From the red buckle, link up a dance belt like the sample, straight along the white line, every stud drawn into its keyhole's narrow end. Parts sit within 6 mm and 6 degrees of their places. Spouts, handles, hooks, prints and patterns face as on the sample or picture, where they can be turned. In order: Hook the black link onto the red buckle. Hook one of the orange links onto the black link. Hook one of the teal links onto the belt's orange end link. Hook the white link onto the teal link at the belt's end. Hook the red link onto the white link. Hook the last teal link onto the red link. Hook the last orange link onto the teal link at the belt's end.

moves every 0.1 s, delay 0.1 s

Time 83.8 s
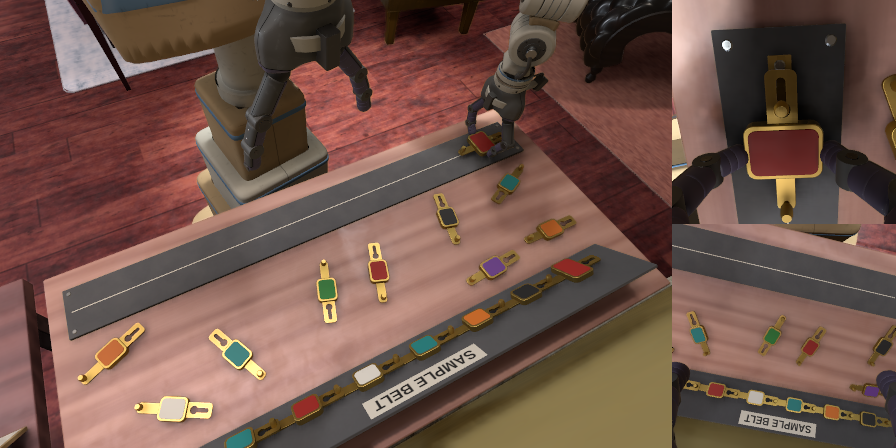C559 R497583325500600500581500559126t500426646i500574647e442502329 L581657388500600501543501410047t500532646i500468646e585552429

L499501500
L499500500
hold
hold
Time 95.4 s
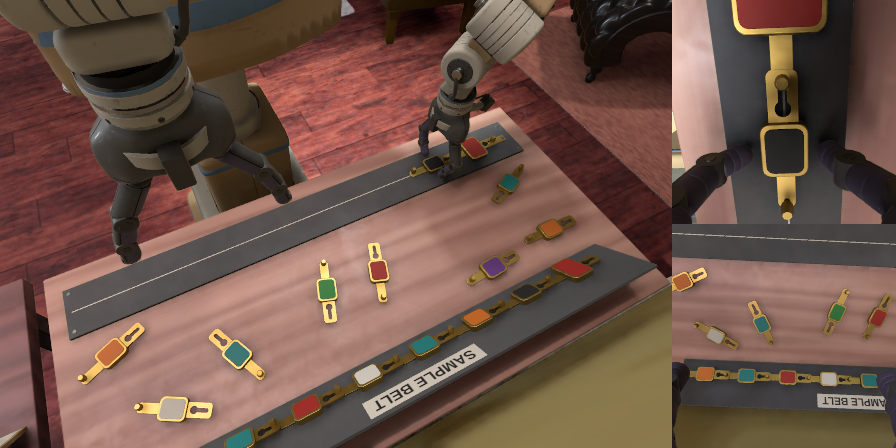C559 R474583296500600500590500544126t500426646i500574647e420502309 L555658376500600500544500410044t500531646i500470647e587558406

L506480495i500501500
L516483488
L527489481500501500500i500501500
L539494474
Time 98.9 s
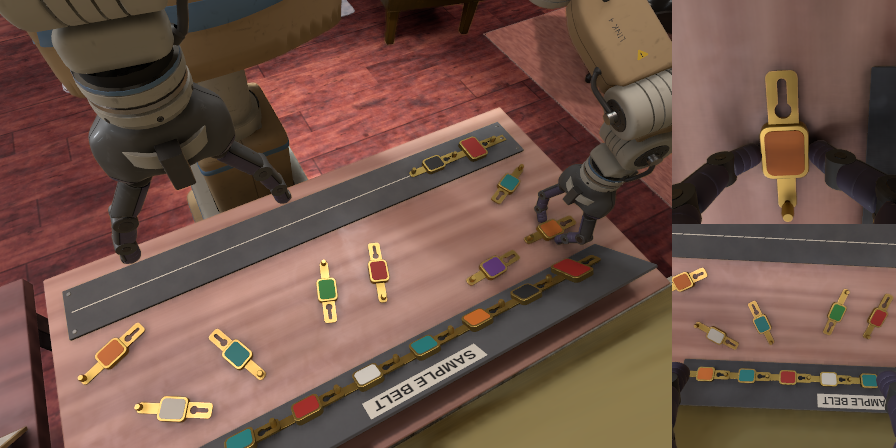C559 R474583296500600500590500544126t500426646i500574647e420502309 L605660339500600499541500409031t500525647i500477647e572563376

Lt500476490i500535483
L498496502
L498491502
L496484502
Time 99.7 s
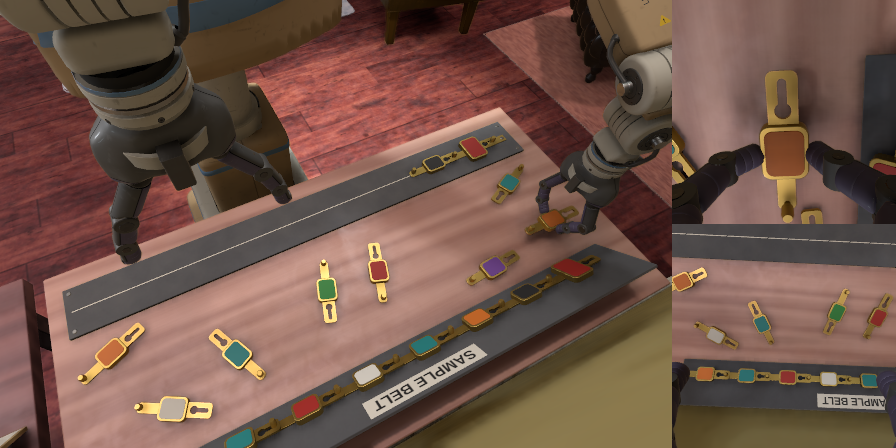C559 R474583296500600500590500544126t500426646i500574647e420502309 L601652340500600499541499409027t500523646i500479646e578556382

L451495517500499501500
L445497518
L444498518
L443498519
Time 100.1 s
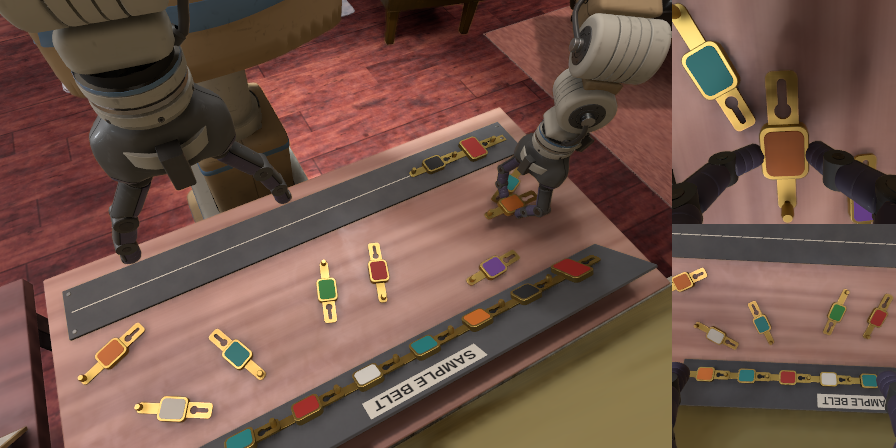C559 R474583296500600500590500544126t500426646i500574647e420502309 L582651347500600499542499409027t500523646i500479646e584552393

L442498519
L442499519500499501500
L443499519
L446500518
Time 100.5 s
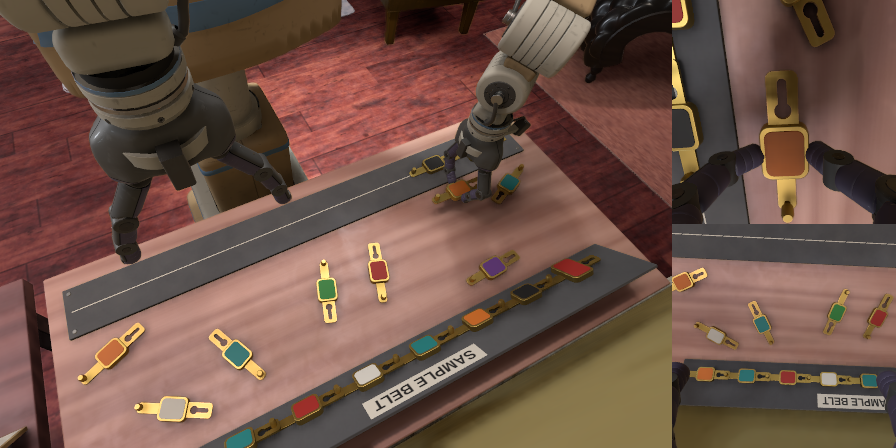C559 R474583296500600500590500544126t500426646i500574647e420502309 L559651356500600498543499410027t500523646i500479646e585554395

L452502516e490509480
L462503513501499500500e490508480
L474502509e492506485
L485501505e496504492
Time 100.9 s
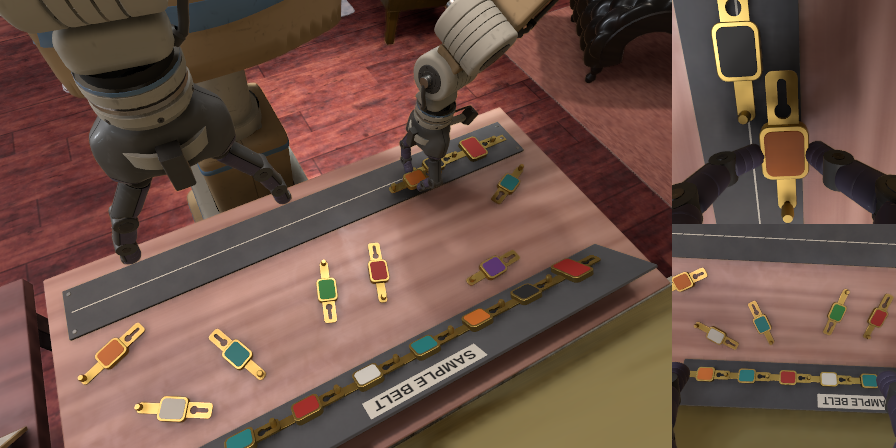C559 R474583296500600500590500544126t500426646i500574647e420502309 L541652362500600499543499410027t500523646i500479646e581557388

L494500502500500501500e498500497
L498499501
hold
hold
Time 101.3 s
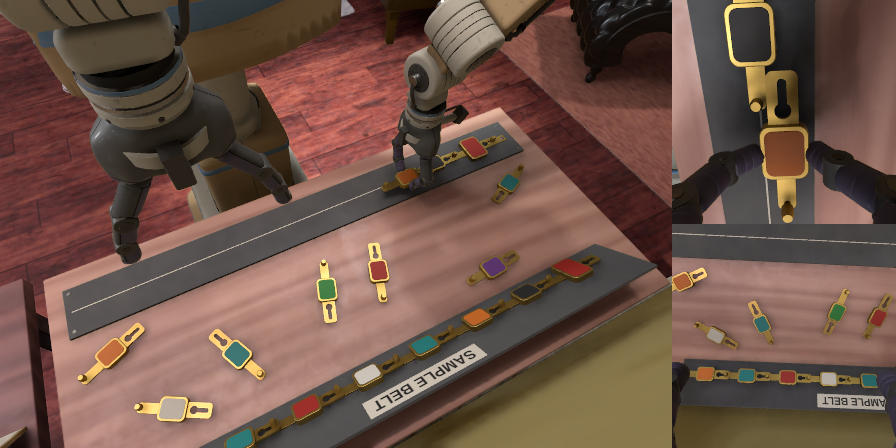C559 R474583296500600500590500544126t500426646i500574647e420502309 L539653363499600499544499410027t500523646i500479646e580558386

hold
hold
L500499499
hold
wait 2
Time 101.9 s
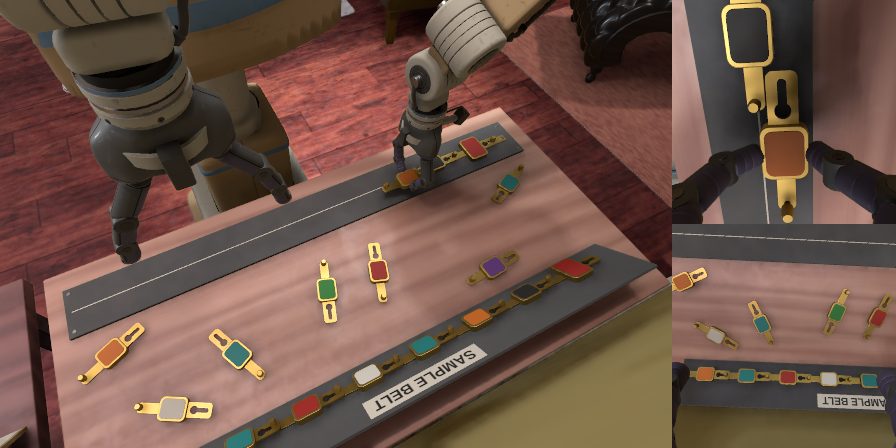C559 R474583296500600500590500544126t500426646i500574647e420502309 L539653363499600499543499410027t500523646i500479646e580558386

L496498505
L494499509
L493500512500499500500
L494501511
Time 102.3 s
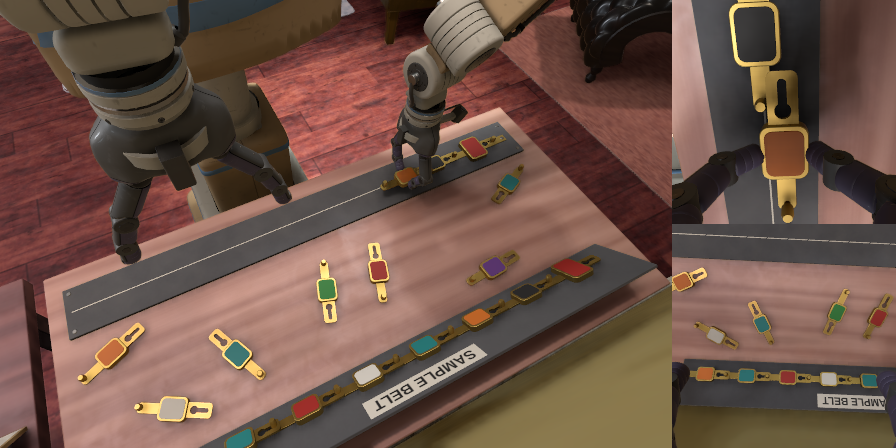C559 R474583296500600500590500544126t500426646i500574647e420502309 L538653364499600499543499410027t500523646i500479646e580559387

L495502507
L497503503
L498505501
L499506501
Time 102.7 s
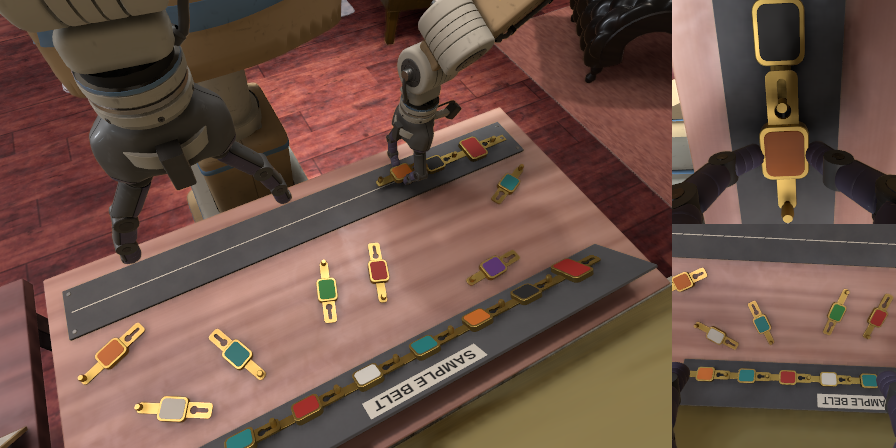C559 R474583296500600500590500544126t500426646i500574647e420502309 L537655367499600499544499410027t500523646i500479646e580560387

L499506501
L499505501
L498502500
L497500499
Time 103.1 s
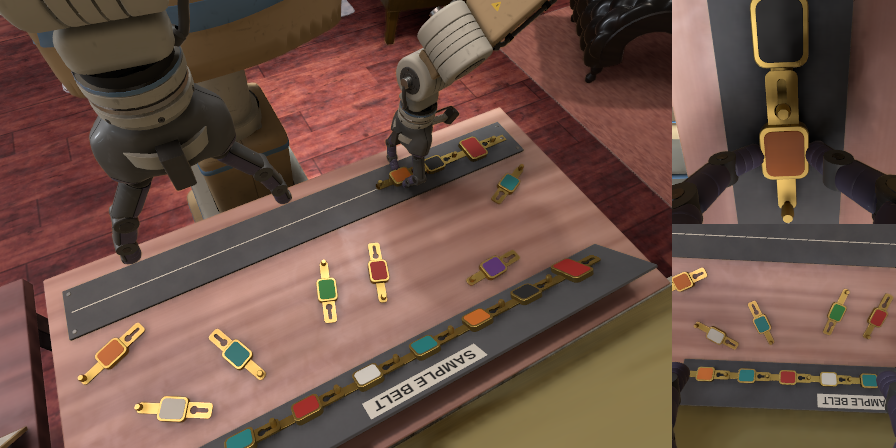C559 R474583296500600500590500544126t500426646i500574647e420502309 L537658367499600499544500410027t500523646i500479646e580562388

L494498498
L492498497
L491498496
L491499496
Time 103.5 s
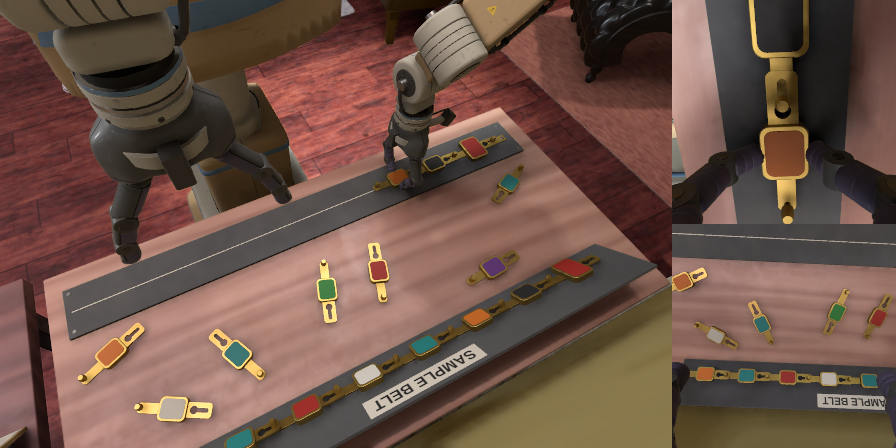C559 R474583296500600500590500544126t500426646i500574647e420502309 L535658367499600499544500410027t500523646i500479646e578563386

L492499497
L494499498t500482493i500526489
Lt500494498i500509497
L498499500t500501500i500499500
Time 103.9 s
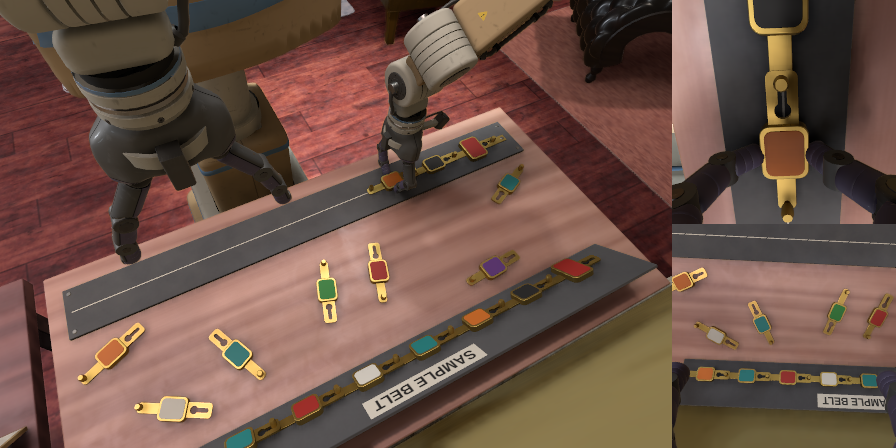C559 R474583296500600500590500544126t500426646i500574647e420502309 L533659365499600499544500410027t500523646i500479646e576564383

Lt500503500i500497500
Lt500505500i500495500
Lt500506500i500492500
hold
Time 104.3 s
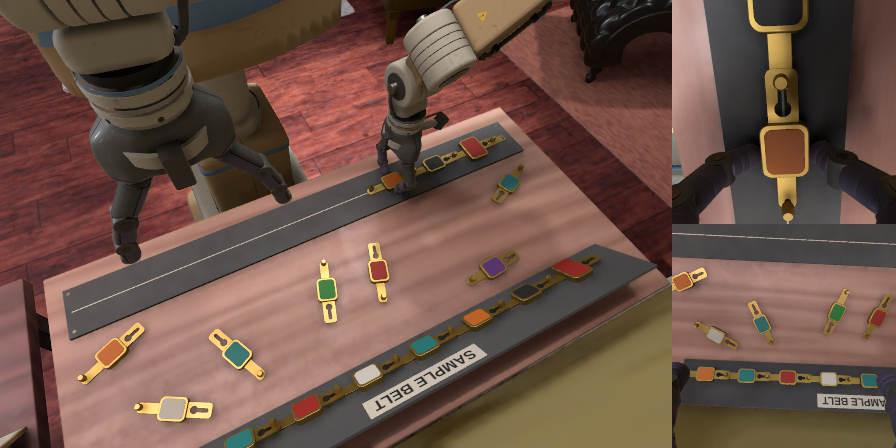C559 R474583296500600500590500544126t500426646i500574647e420502309 L533659365499600499544500410034t500526646i500476646e576564383

Lt500502500
hold
L499498501i500498501
hold
L499499501i500500501
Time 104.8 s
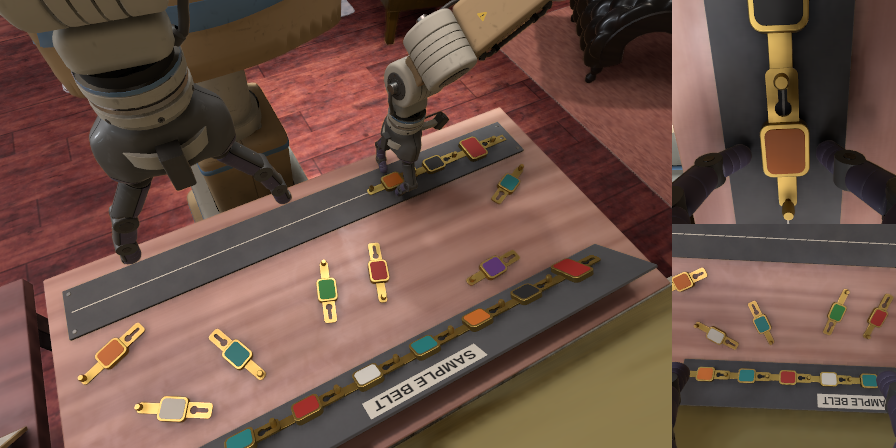C559 R474583296500600500590500544126t500426646i500574647e420502309 L533659365499600499544500410045t500530646i500469647e576564383

Li500501500
L499499501
hold
L499497501i500501500
L499493501
L500486501500498500500
L501480501500496500500
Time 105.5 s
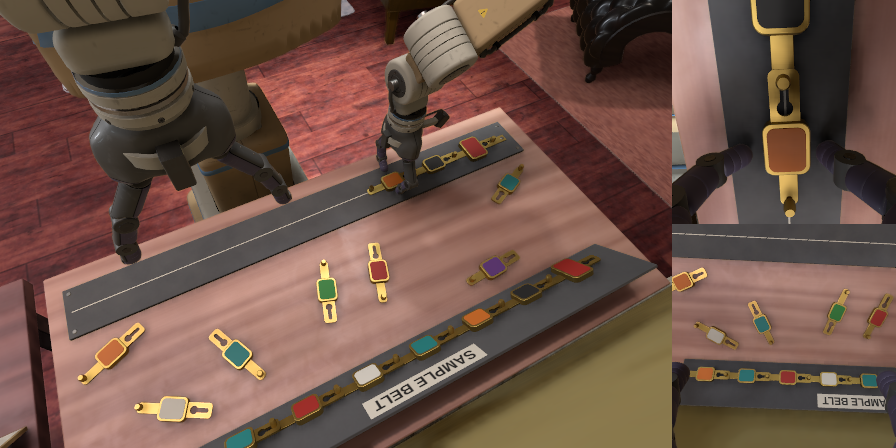C559 R474583296500600500590500544126t500426646i500574647e420502309 L533657366499600499544500410044t500530646i500470647e577563383

L506481500500489500500
L511487501500478500500
L518492501500467500500
L523496501500458500500
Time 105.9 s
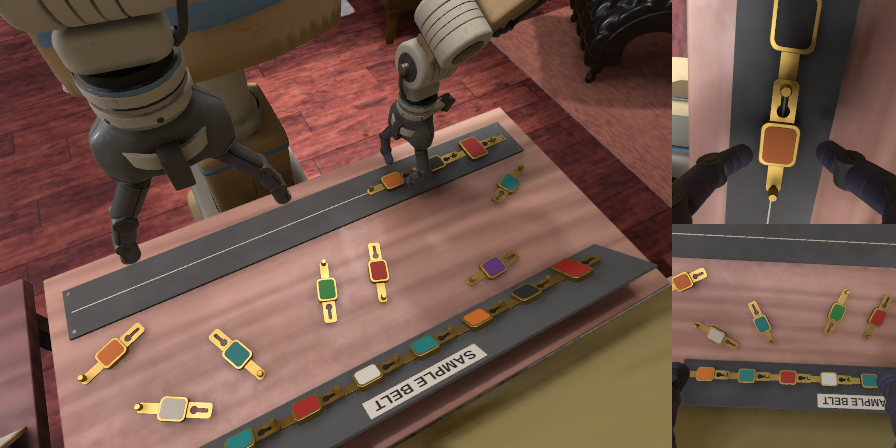C559 R474583296500600500590500544126t500426646i500574647e420502309 L536651366499600499564500423043t500530646i500470647e579559385

L526498501500452500500e510495521
L527499501500450499500e510494520
L528498501500450499500
L528498501500449500500
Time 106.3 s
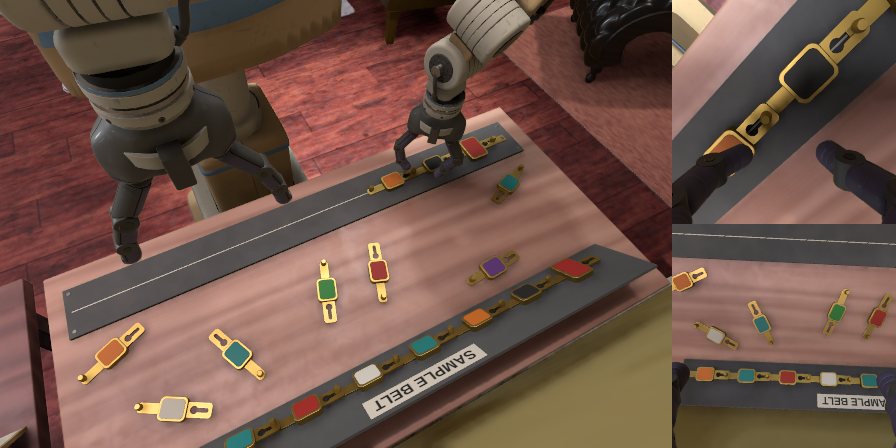C559 R474583296500600500590500544126t500426646i500574647e420502309 L548651365500600498598499480043t500530646i500470647e584557394

L527499502500449500500
L527499501500449500500
L528499501500448499500
L528499501500449499500
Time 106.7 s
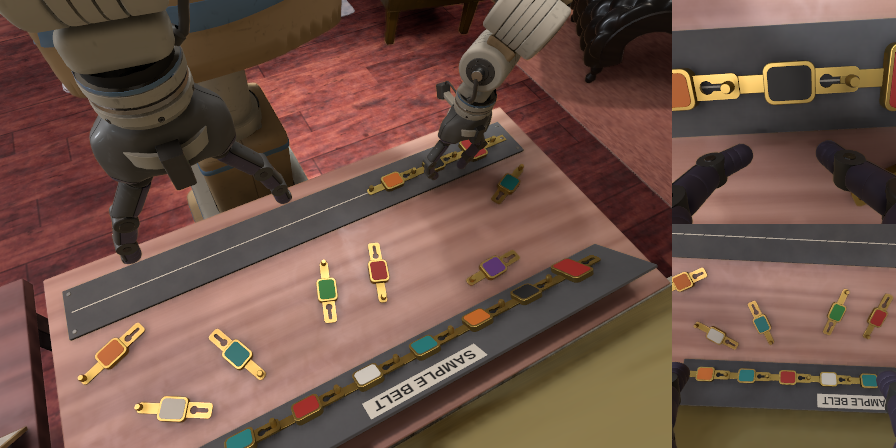C559 R474583296500600500590500544126t500426646i500574647e420502309 L560651365501600499586500551043t500530646i500470647e587557403

L528498501500449499500e502497509
L527498501500450500500e502496508
L527498501500450500500
L527499501500450500500
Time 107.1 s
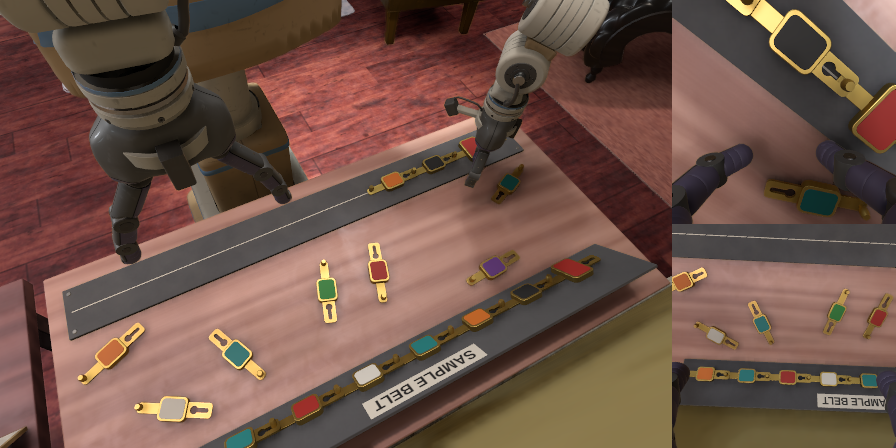C559 R474583296500600500590500544126t500426646i500574647e420502309 L572651365501600500530499596043t500530646i500470647e588556407

L527498501500450499500
L527498501500450499500
L526500502500452499500
L524502501500456499500
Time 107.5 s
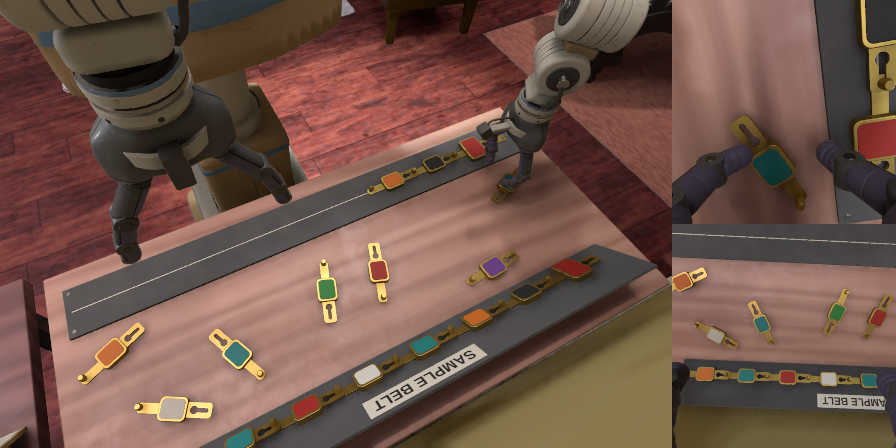C559 R474583296500600500590500544126t500426646i500574647e420502309 L584651365501600501460499591043t500530646i500470647e588556410

L518502501500466499500
L511502501500478500500e500500496
L505500500499488500500
L501499500
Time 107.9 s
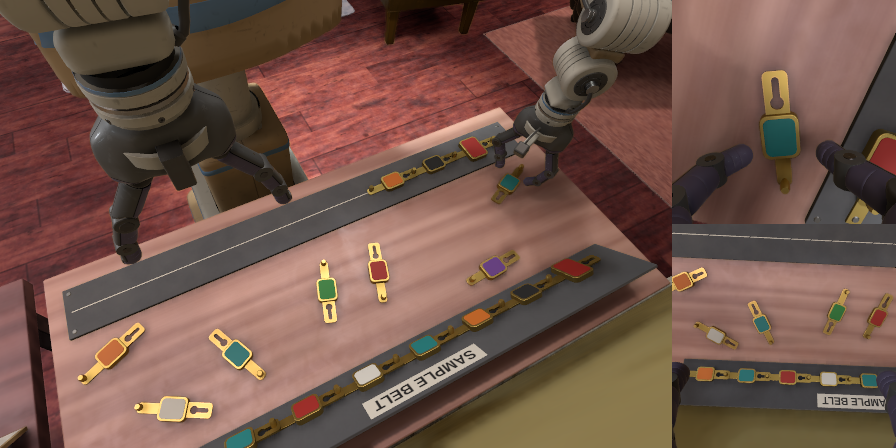C559 R474583296500600500590500544126t500426646i500574647e420502309 L591652365500600502425498566043t500530646i500470647e588557410

L499498501500499499500
hold
hold
L499505500499500500500
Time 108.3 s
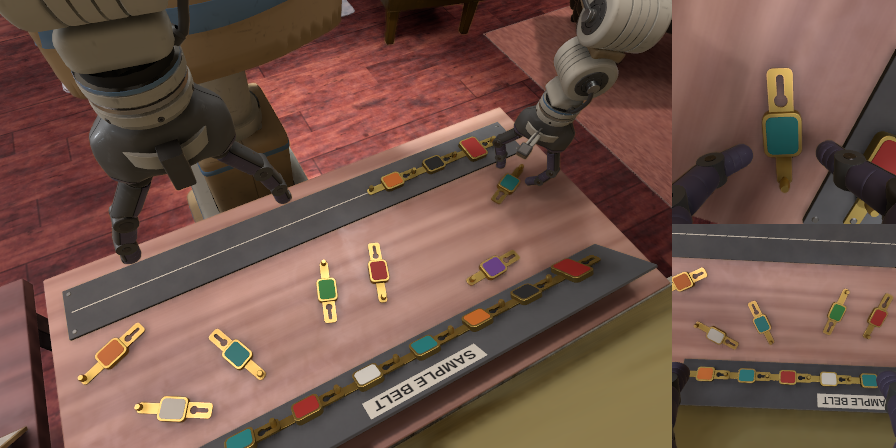C559 R474583296500600500590500544126t500426646i500574647e420502309 L591652365500600502423499564043t500530646i500470647e588557411

L500511500
L500515501
L499514501499500500500t500495500i500506500
L498510501t500498500i500503500
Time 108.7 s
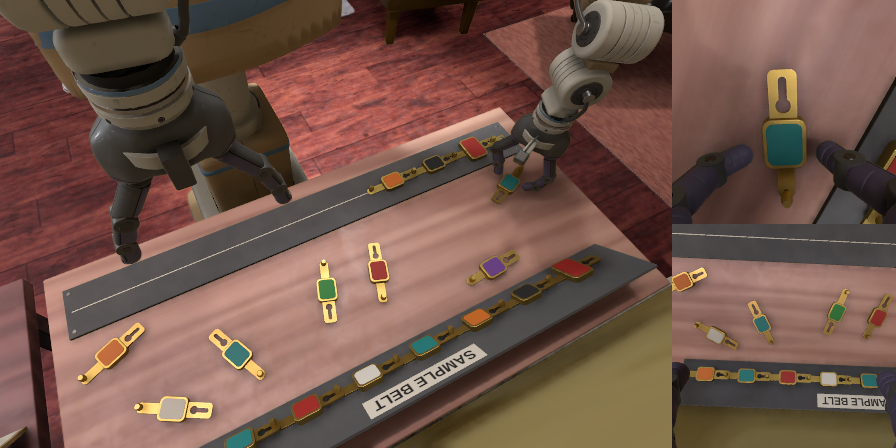C559 R474583296500600500590500544126t500426646i500574647e420502309 L592658365500600501423499564043t500530646i500470647e588559410

L498505501t500491498i500514496
L498501500t500496500i500505500
hold
Lt500496499i500506499
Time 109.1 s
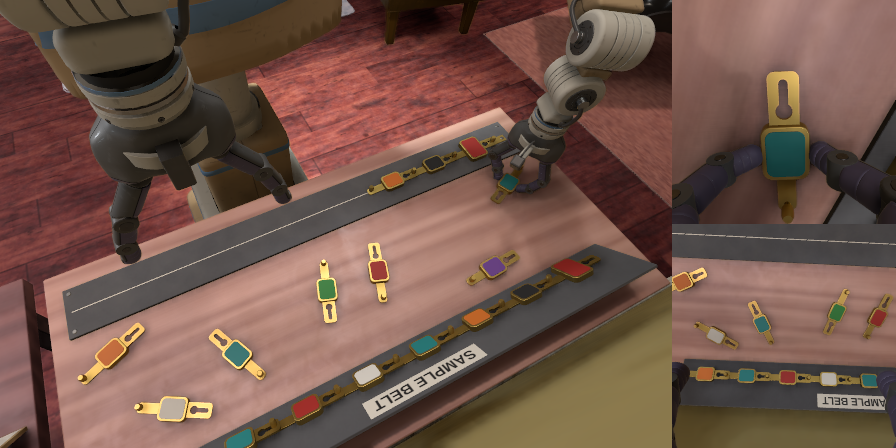C559 R474583296500600500590500544126t500426646i500574647e420502309 L592660365500600500423500564031t500525645i500477646e588561410

L499499501t500487496i500520493
R498500501t500505500i500494500 L499498501t500478491i500531485
R495504500500497500500t500512500i500488500 L499494501i500531485
R491510498500494500500i500489500 L498488500t500477491i500532485
R485520494500489500500t500510499i500490499 L496481499500503500500
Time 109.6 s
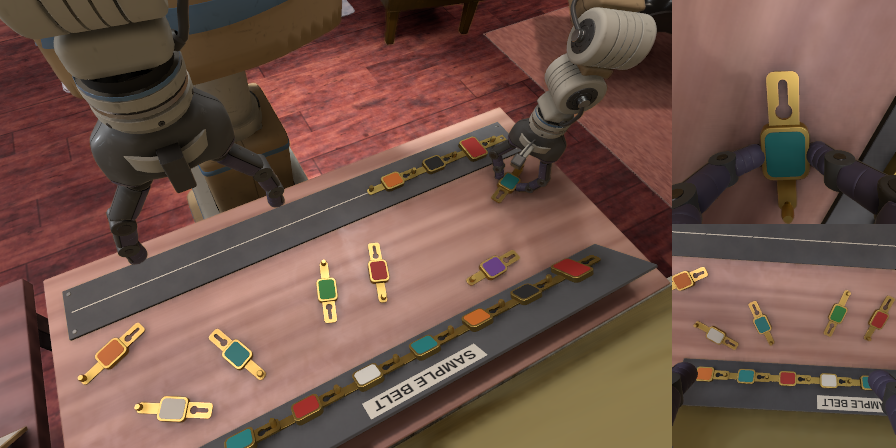C559 R473585296500600500589500546115t500434647i500565647e420502309 L592659365500600500423500564027t500523645i500479645e588561410

R479529492500484499500t500507500i500489500 L494477499500507500500
R473539490500479499500t500506500i500489500 L487480497500517500500
R470544489500477500500t500505500i500488500 L479486496500527500500
R469547488500475500500t500506500i500489500e487519482 L471493495501539500500
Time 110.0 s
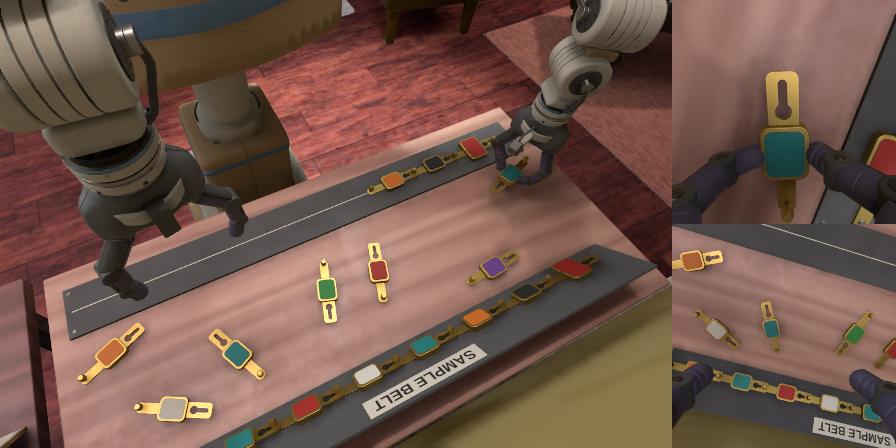C559 R464598292500600500575500566093t500443646i500553647e414507302 L588652364500600500435500576027t500523645i500479645e589557411

R470546488500475500500t500507500i500489500e487521483 L467496494500546500500
R470545488500476500500t500508500i500488500e484528481 L464498493500549501500
R469547488500475500500t500508500i500488500e481537479 L462499493500551501500
R469545487499475499500t500508500i500489500e480537482 L462498493500550500500
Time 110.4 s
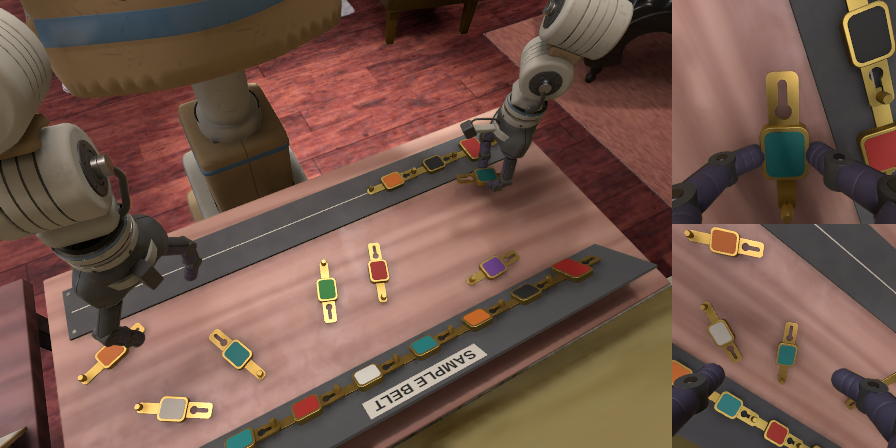C559 R452618287500600501547500588071t500452646i500539647e407517295 L575651362500600500495500600027t500523645i500479645e588557408

R469545488499476499500t500508500i500495500e480539485 L462498493500551500500
R473540490499478500500t500508500i500495500e483535489 L463498493501550500500
R476536491500480500500t500511500e485533492 L463498493501551500500
R483525493500486500500t500502500i500494499e489524495 L463498493500550500500
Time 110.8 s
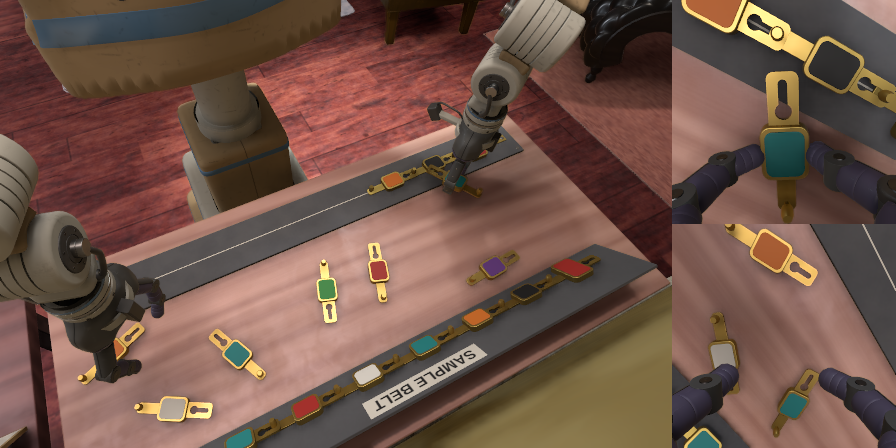C559 R441637283500600500515500599053t500461646i500531647e398532289 L559651359501600501563499577027t500523645i500479645e586557399

R489515496499492500500t500510498i500483496e492517497 L464499494500550501500
R494506499499496500500t500503499i500496499 L463498494500550501500
R498501501t500512498i500489497 L464498494500550500500e485500469
Rt500500501i500509502 L464498493500550500500e482500468
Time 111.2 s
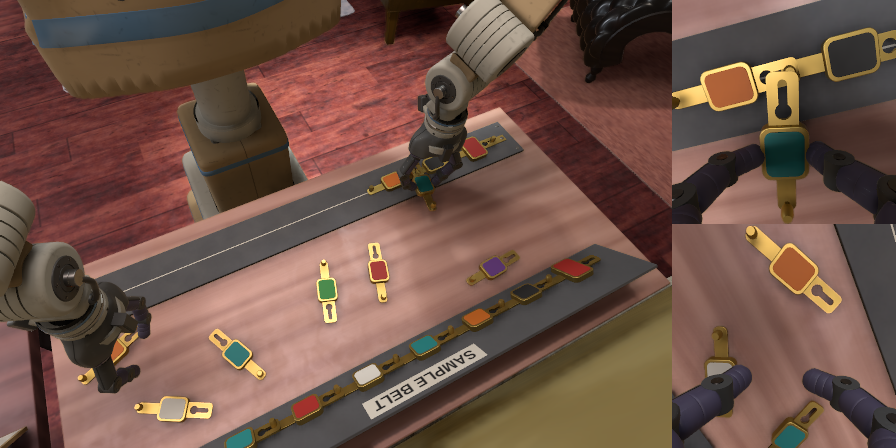C559 R436643281500600500504500600035t500470645i500521645e394540287 L544651357500600500599500517027t500523645i500479645e581558388

L463499492500551500500e479494465
L462499493500551501500e476491465
L463499494500551501500e474493467
L467501495500546500500
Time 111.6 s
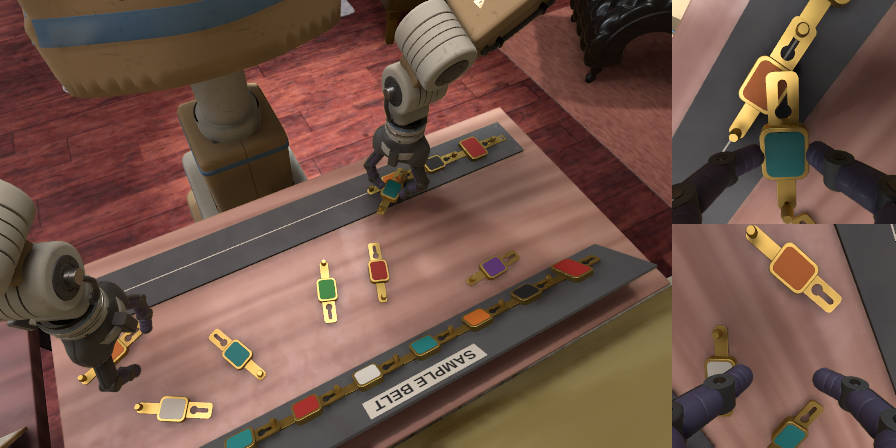C559 R437643281500600500504500600042t500470646i500528647e394539287 L529651354500600500584500446027t500523645i500479645e572556374

L473503495500539500500
L480503497500528501500
L487502499499518501500
L494500500499508500500
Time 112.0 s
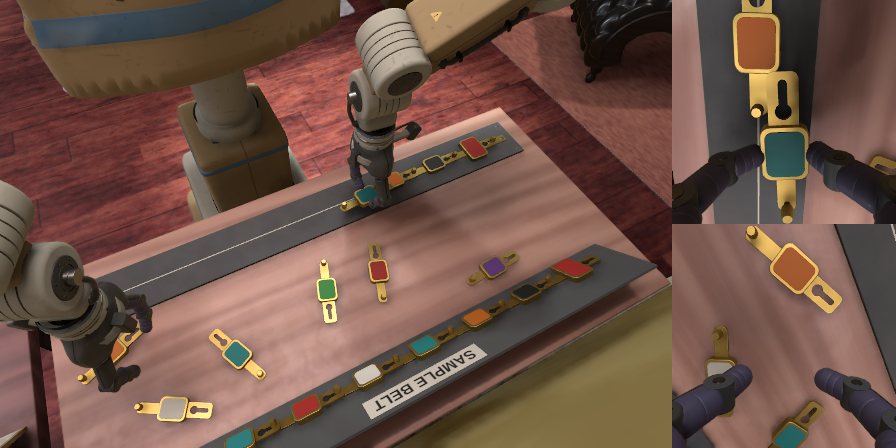C559 R436643281500600500504500600043t500470646i500529647e394540287 L519653352500600500548500412027t500523645i500479645e563556365

hold
L500498501500500500500
hold
L500499501
hold
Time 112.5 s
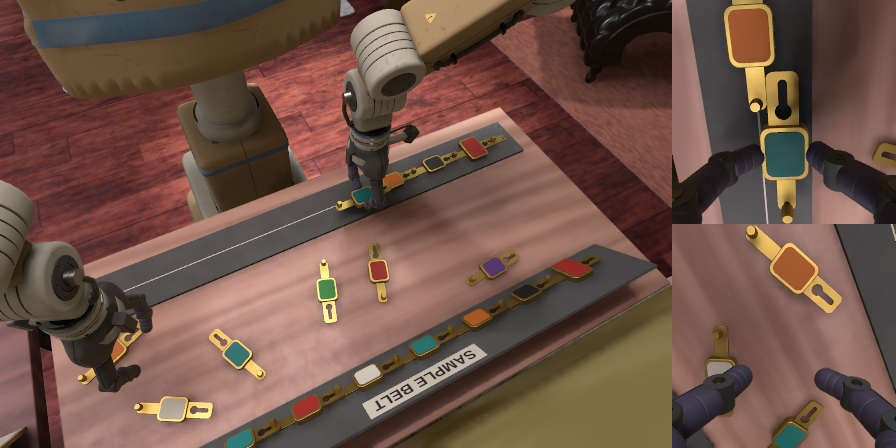C559 R437643281500600500504500600043t500470646i500529647e394540287 L518653352500600500544500410027t500523645i500479645e561557364

hold
R499498502
R500497502 L501499501
R500497502
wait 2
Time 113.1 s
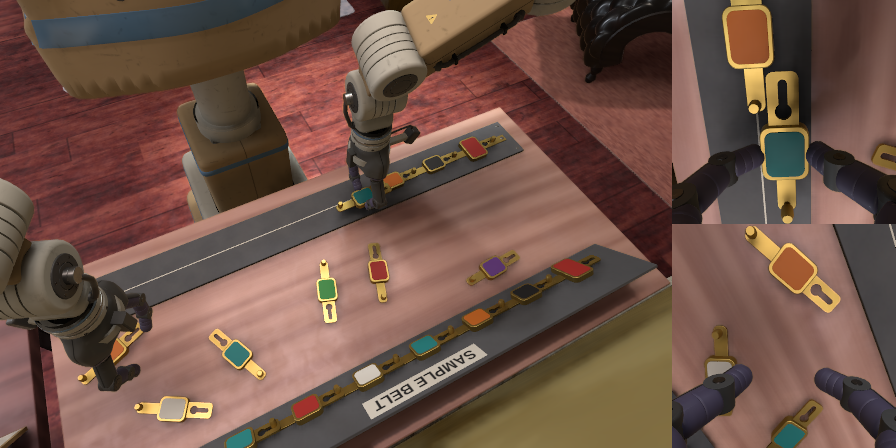C559 R437642281500600500504500600043t500470646i500529647e394539287 L518653352500600500544500410027t500523645i500479645e562557364

hold
L497499506
L495499510
L494500512
L494501511
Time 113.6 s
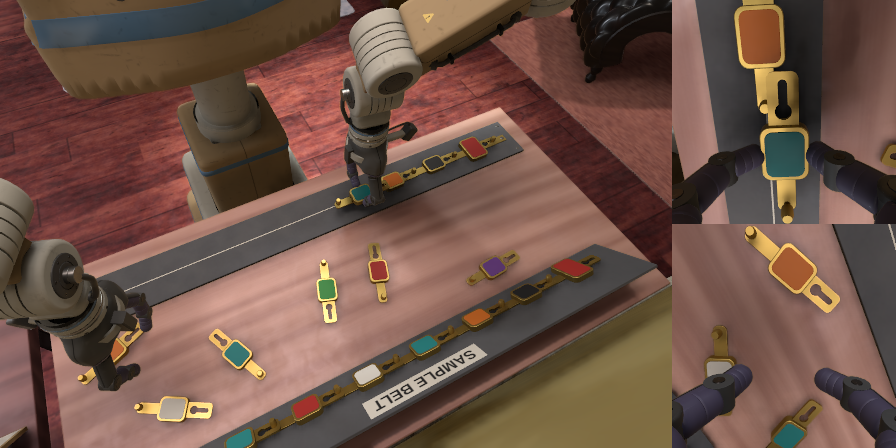C559 R436642281500600500504500600043t500470646i500529647e394539287 L517653354500600500544500410027t500523645i500479645e561557364

L496503508
L498504504
L499505502
L499506501
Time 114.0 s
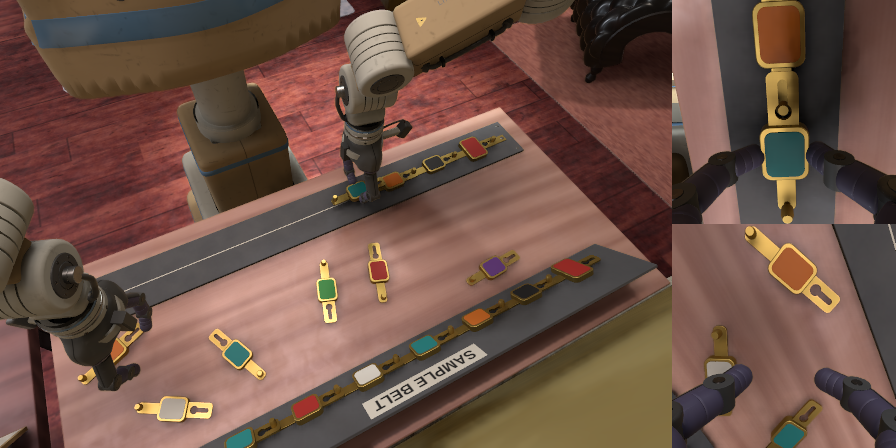C559 R436642281500600500504500600043t500470646i500529647e394539287 L515655357500600500544500410027t500523645i500479645e561559364

L499507501
L500505501
L500502501
L498500500
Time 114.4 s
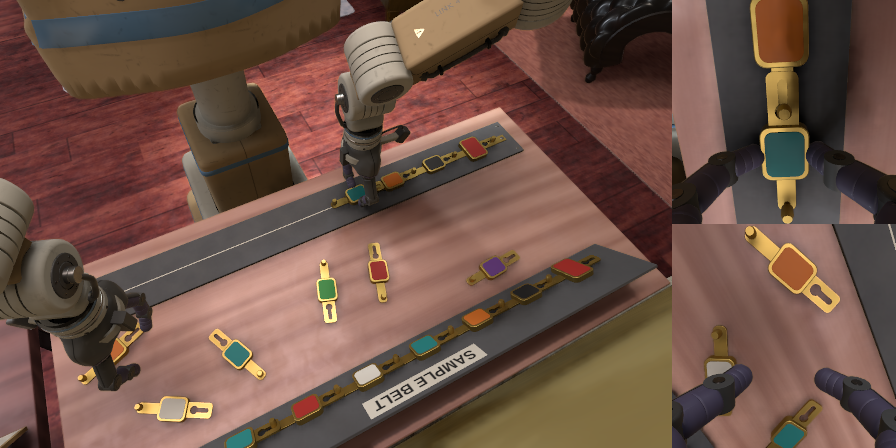C559 R436642281500600500504500600043t500470646i500529647e394539287 L515658357500600500544500410027t500523645i500479645e560562365

L495499499
L494499498
L491499496
L488499495
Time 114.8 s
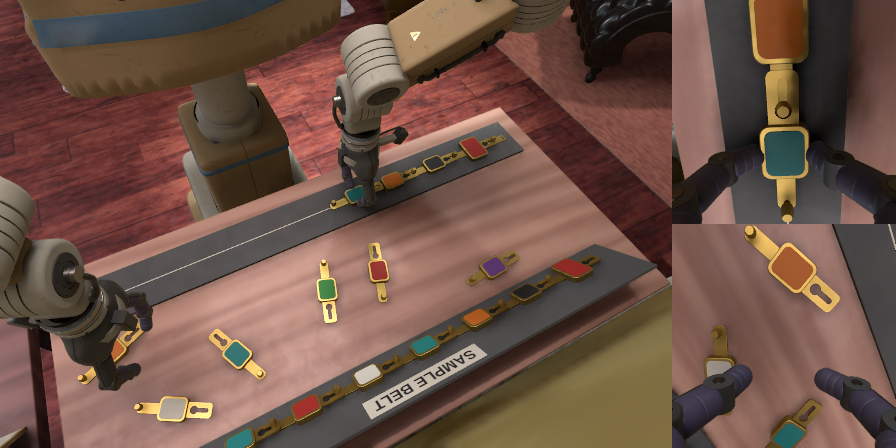C559 R437642281500600500504500600043t500470646i500529647e394539287 L515659356501600500544500410027t500523645i500479645e559562364

L486499494
L486499494t500483494i500525490
Lt500494498i500509497
L492498497t500501500i500499500
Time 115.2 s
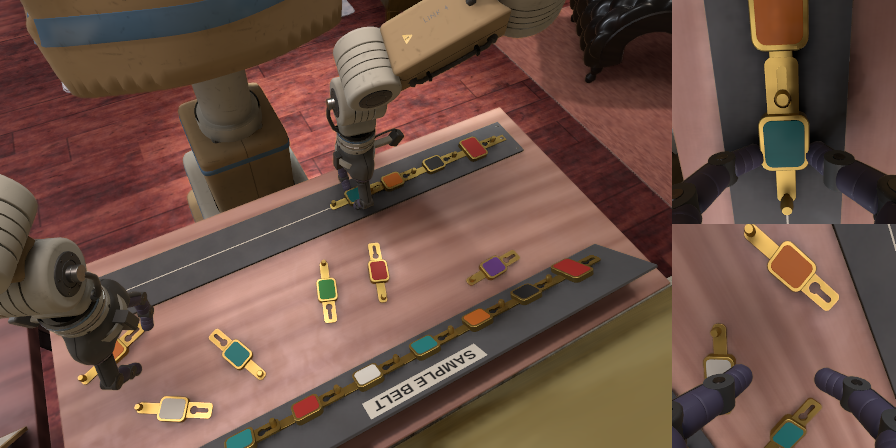C559 R437642281499600500504500600043t500470646i500529647e394539287 L513659355501600500544500410027t500523645i500479646e557563362

Lt500503500i500497500
Lt500505500i500495500
Lt500506500i500493500
Lt500504501i500494501
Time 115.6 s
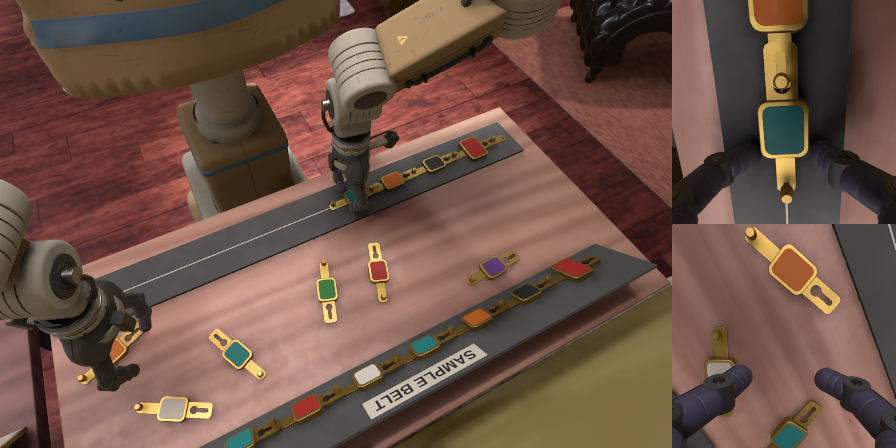C559 R436642281500600500505500600043t500470646i500529647e394539287 L511659354500600500544500410035t500527645i500475646e556563362

hold
hold
L500498501
L500496501
L499494501
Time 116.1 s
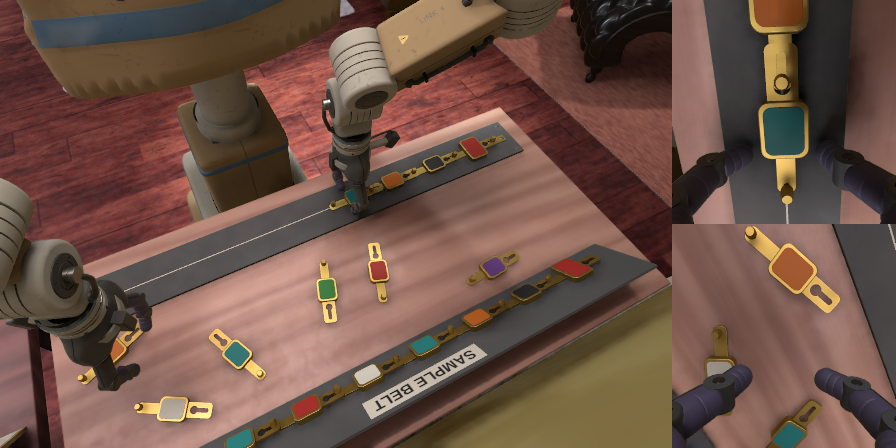C559 R436642281500600500504500600043t500470646i500529647e394539287 L511658354500600500544500410043t500530646i500470647e556563362

L499493501
L500488502
L501484502
L501487501
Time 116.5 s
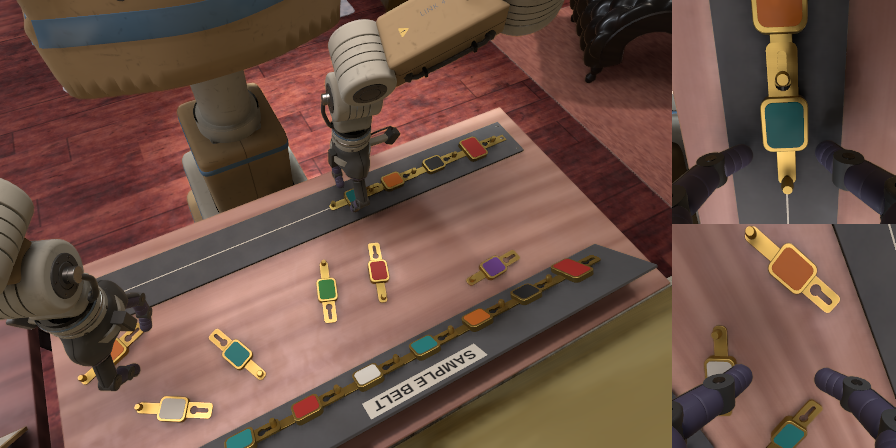C559 R436642281500600500504500600043t500470646i500529647e394539287 L511656355500600500544500410043t500530646i500470647e556561361

L499492501
L500496501
L500498501
hold
